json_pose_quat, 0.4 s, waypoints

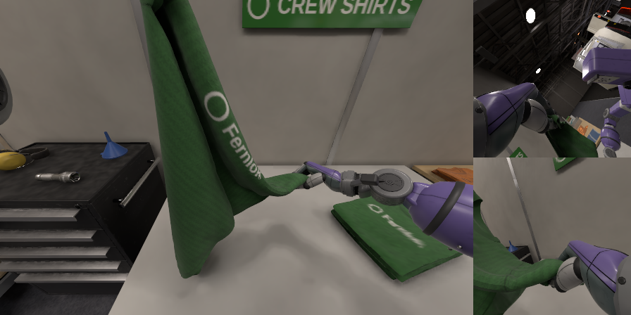R 510 -155 1068, 0 80 -60, 96 17 23, 0, tips 14 46 122, 22 51 126, 4 43 124, -13 47 122. L 414 117 1570, 5 -76 -64, 35 62 -71, 0, tips 13 -43 124, 23 -49 125, 7 -53 127, -13 -47 121. Base. Head 0 32. Camera 152 0 1390, 85 0 -53, 0 -100 0
{"right": {"position": [0.510, -0.155, 1.068], "rotation": [0.268, -0.532, -0.717, -0.362], "gripper": 0.000, "thumb": [0.014, 0.046, 0.122], "index": [0.022, 0.051, 0.126], "middle": [0.004, 0.043, 0.124], "ring": [-0.013, 0.047, 0.122]}, "left": {"position": [0.414, 0.117, 1.570], "rotation": [0.096, 0.151, 0.894, -0.412], "gripper": 0.000, "thumb": [0.013, -0.043, 0.124], "index": [0.023, -0.049, 0.125], "middle": [0.007, -0.053, 0.127], "ring": [-0.013, -0.047, 0.121]}, "base": [0.000, 0.000, 0.000], "head": [-0.001, 0.558]}

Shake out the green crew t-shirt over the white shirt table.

{"right": {"position": [0.512, -0.223, 1.132], "rotation": [0.187, -0.550, -0.731, -0.357], "thumb": [0.019, 0.073, 0.107], "index": [0.019, 0.027, 0.115], "middle": [0.005, 0.036, 0.120], "ring": [-0.013, 0.048, 0.122]}, "left": {"position": [0.428, 0.147, 1.561], "rotation": [0.108, 0.106, 0.901, -0.406], "thumb": [0.019, -0.077, 0.106], "index": [0.018, -0.028, 0.115], "middle": [0.004, -0.040, 0.119]}, "head": [-0.001, 0.559]}
